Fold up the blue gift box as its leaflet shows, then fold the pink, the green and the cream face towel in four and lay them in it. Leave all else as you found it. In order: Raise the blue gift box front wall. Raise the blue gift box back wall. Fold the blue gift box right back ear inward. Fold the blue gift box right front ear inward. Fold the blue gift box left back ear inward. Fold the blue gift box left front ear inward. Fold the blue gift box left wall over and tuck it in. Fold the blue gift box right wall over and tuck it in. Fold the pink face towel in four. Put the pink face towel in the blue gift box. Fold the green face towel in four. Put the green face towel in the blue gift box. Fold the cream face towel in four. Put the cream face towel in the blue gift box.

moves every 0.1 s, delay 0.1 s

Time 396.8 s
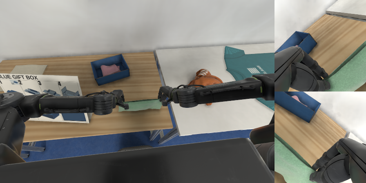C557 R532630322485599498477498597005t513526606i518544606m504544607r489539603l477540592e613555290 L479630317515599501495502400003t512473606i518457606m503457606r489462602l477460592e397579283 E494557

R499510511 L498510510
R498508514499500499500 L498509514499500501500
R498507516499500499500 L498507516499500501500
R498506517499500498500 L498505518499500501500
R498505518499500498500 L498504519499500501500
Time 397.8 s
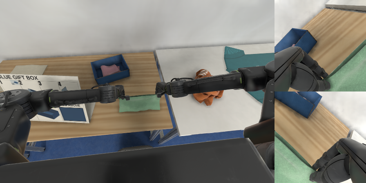C557 R531638335489599494476503597005t513526606i518544606m504544607r489539603l477540592e605557298 L478638330512599497495497400003t512473606i518457606m503457606r489462602l477460592e400579286 E494557

R498512517 L498513518498500502500
R498513517498499498500 L498513517497500502500
R498514516498499498500 L498514517
R498514516498500498500 L498514516497501501500
R499514515498500498500 L498514515498501501500
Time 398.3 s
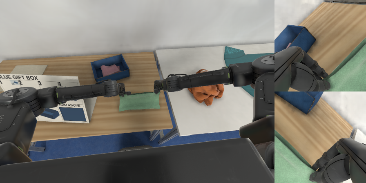C557 R530644343492599491476507597005t513526606i518543606m504544606r489539603l477540592e599558302 L478644338509599493495493400003t512473606i518457606m503457606r489462602l477460592e404580289 E494557

R499514515498500498500 L497514514498500501500
R499514514498500498500 L498514514498500501500
R498514514498500498500 L498514514498500501500e512501508
R499513513498500498500 L498513514498500501500
R499511513e488509506 L498511514498500501500
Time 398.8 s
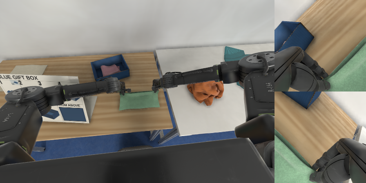C557 R530650350495599487476511596005t513526606i518543606m504543606r489539603l477540592e593560307 L477650344507599489495489401003t512473606i518457606m503457606r489462602l477460592e409582291 E494557

R499509513499500499500e489509505 L497510514
R498508513500500499500 L498508513499500501500
R499507512 L497507512
R499506512501500499500 L498506511500500501500
R499504511 L498505511
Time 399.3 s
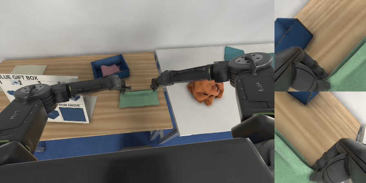C557 R529655355497599485476513596005t513526606i518543606m504543606r489539603l477540592e589563309 L477655350506599486495486401003t512473606i518457606m503457606r489462602l477460592e413582293 E494557

R499503510500500499500 L498504510501500501500
R500502506 L498502506501500501500
R500501502500500499500
hold
hold
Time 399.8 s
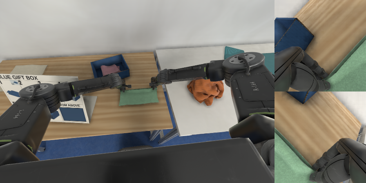C557 R529656359497599485476514596005t513526606i518543606m504543606r489539603l477540592e586564310 L476656354505599487495487401003t512473606i518457606m503457606r489462602l477460592e415583294 E494557

hold
R501499499t500515495i499494498m500498498r500502500l499503501 L499499500t501487496i499505498m501501499r500497500l499498501
Rt500501498i500508501m499511500r499513502l496515503 Lt500500499i500491501m500488501r499487502l496488503
R501498499t500485499i500521501m500523500r498528502l498526502 L499498500t500516499i500478501m500476500r498472502l497474502
R501497499t500480499i500528500m500526500r499528500l501529499 L499497499t500521499i500470501m500474500r500471500l502471499
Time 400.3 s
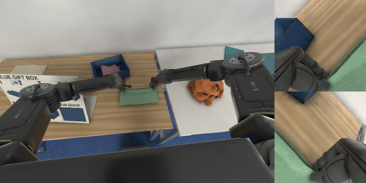C557 R529656359498599486477514596009t513526605i518546607m503549606r488546604l474548594e586564310 L476656354505599487495487401008t513474605i518455606m503451606r488455604l474453594e415583294 E494557

R500496499t500480499i500524497m500517499r501518498l503521497 L500496499t500521499i500477498m500482499r500477498l504481499
R500496499t500489499i500514498m500510499r502508498l502510498 L500496499t500511499i500486497m500490499r502489498l502488498
R499495499i500505499r502506499l501505498 L500495499i500495498r501495499l501494499
R499494499r501505499 L500494499t500501500
R499492499 L500492499t500499500
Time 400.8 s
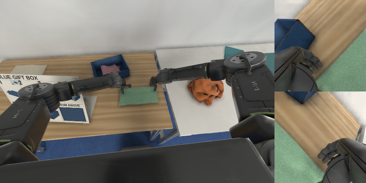C557 R529655359498599486477514596055t513505604i518573605m503572605r490571603l477573592e586563310 L476655354505599487495487401055t512495604i518427605m503427605r489427602l476426592e415582294 E494557

R500490498m500501500 L500490498t500499500
R500488498t500501500 L500488498
R500485497 L500485497
R500482496 L500482497
R500480495 L500480495
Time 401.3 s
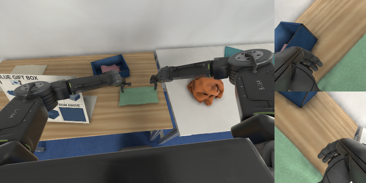C557 R529650359498599486477513596055t513505604i518573605m503573605r490574602l477572592e588561310 L476650354505599487495487401055t512494604i518427605m503427605r489427602l477425592e414580295 E494557

R500486495 L500485496
R500492497
hold
hold
hold
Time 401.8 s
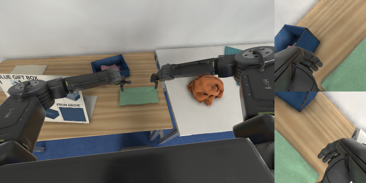C557 R529646358498599486476513596055t513506604i518573605m503573605r490574602l477572592e590558309 L476646353505599487495487401055t512494604i518427605m503427605r489427602l477425592e412578295 E494557

hold
hold
L499499498
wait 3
R497497498500495499500e497495502 L499492493501503501500
R495495496500491499500 L498484488502507501500
R492493495500487499500 L497477483503509501500e483485496
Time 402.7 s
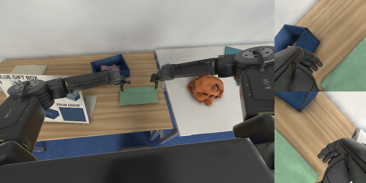C557 R529646358498599485475514596055t513506604i518573605m503573605r490574602l477572592e590557309 L476645352504599487494487401055t512494604i518427605m503427605r489427602l477425592e411578294 E494557

R491493494500486499500 L496474481504510502500
R491493494500485498500e497498502 L496473480504511502500
R491494494500484498500 L495471479504512502500
R490494493500483498500 L495471478503513501500
R489494493500482499500 L494470477503513501500
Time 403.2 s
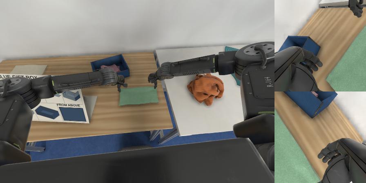C557 R526643356504599485456515589055t513506604i518573605m503573605r490574602l477572592e589555310 L475635345500600493479493402055t512494604i518426605m503427605r489427602l477425592e403571292 E494557

R488495493500482498500e493496504 L492469477503514500500
R488496493500481498500e496501502 L490468477502514500500
R487496492500481498500 L487468477501515499500
R487497492500481499500 L485468476501515499500
R486498492500481500500 L483468476501516499500e473476475
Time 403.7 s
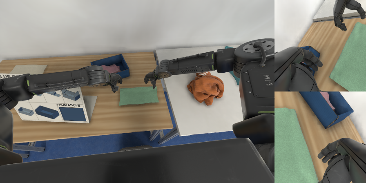C557 R521641354510599487434516574055t513506604i518573605m503573605r490574602l477572592e587553311 L471621336499600497460497408055t512494604i518426605m503427605r489427602l477425592e393564286 E494557

R486499492500481500500 L481467476501516499500
R485499491501480501500 L479468477501516499500
R485500490501480503500 L479468478501515499500
R484501491501480504500 L478468478501514499500
R484502491501481504500 L478468479500512500500
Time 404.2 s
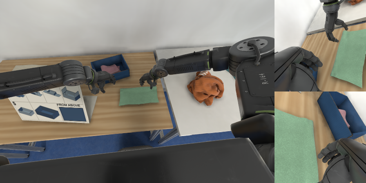C557 R515641350513599491416515551055t513506604i518573605m503573605r490574602l477572592e584553313 L463608326500600500440500420055t512494604i518426605m503427605r489427602l477425592e382555273 E494557

R484503491501481503500 L477468480500511500500
R484504491502481503500 L476469481500510500500
R485505491501482503500 L476470482500510500500
R486505492501482503500 L476471483499509500500
R488506492501483503500 L475472484499509500500
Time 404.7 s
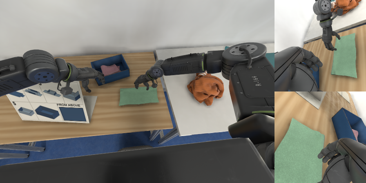C557 R508643347510599496404510526055t513506604i518573605m503573605r490574602l477572592e582558313 L453595318500600501428501431055t512494604i518426605m503427605r489427602l477425592e375549259 E494557

R489506493501483504500e493516500 L475474485499508500500
R491507494501484504500 L476475486499508500500
R492509495501485505500 L476477487499507500500
R495515496501487506500 L477478489500507500500
R496519497500489506500 L479481490500506500500
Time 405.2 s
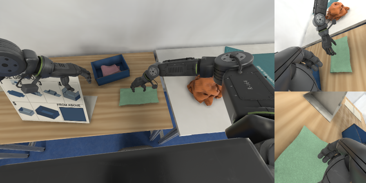C557 R503646345505600499400505501055t513506604i518573605m503573605r490574602l477572592e579566313 L442585312500600500420500440055t512494604i518426605m503427605r489427602l477425592e372548246 E494557

R498515497500492505500 L486486493500504500500
hold
hold
hold
hold
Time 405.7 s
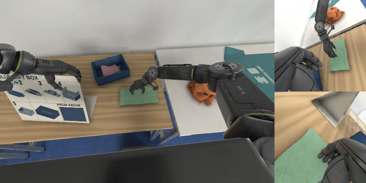C557 R501651344499600499400499490055t513506604i518573605m503573605r490574602l477572592e578573311 L436580310500600500417500445055t512494604i518426605m503427605r489427602l477425592e371547241 E494557

hold
hold
hold
L502500500
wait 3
R502505499
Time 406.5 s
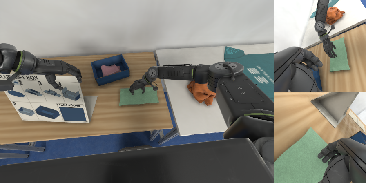C557 R501651344499600500400499490055t513506604i518573605m503573605r490574602l477572592e578573311 L437580310500600500417500445055t512494604i518426605m503427605r489427602l477425592e371547241 E494557

R502510499
R502514499
R501513500
R501512499
R501510499
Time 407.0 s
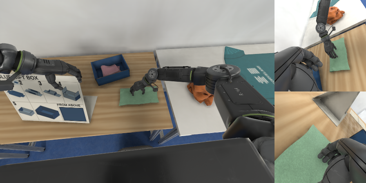C557 R502655344499600499400499490055t513506604i518573605m503573605r490574602l477572592e577576311 L437580310500600500417500445055t512494604i518426605m503427605r489427602l477425592e371547241 E494557

R501507499
R501505499
hold
hold
hold
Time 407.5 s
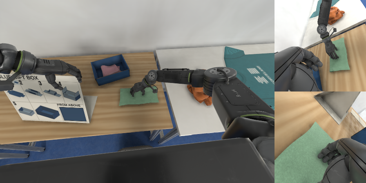C557 R502658345499600500400499490055t513506604i518573605m503573605r490574602l477572592e576578310 L437580310500600500417500445055t512494604i518426605m503427605r489427602l477425592e371547241 E494557

Rt500506500i500495500m500495500r500495500l499498499
hold
Rm500495500r500495500
Rt500505500i500495500m500495500r500495500l500497500 L501499499
Rt500505500i500495500m500495500r500495500l500495500
Ri500495500m500495500r500495500l500494500
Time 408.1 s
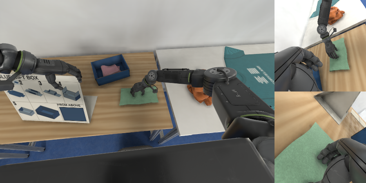C557 R502658345499600500400499490047t513510604i518569605m503569605r490568602l477570592e576578310 L437580310500600500417500445055t512494604i518426605m503427605r489427602l477425592e371547241 E494557

Rt500505500i500495500m500495500r500495500
Ri500495500m500495500r500495500l500495500
Rt500504500i500495500m500495500r500495500l500495500
Rt500505500i500494500m500495500r500495500l500495500
Ri500494500m500495500r500495500l500495500
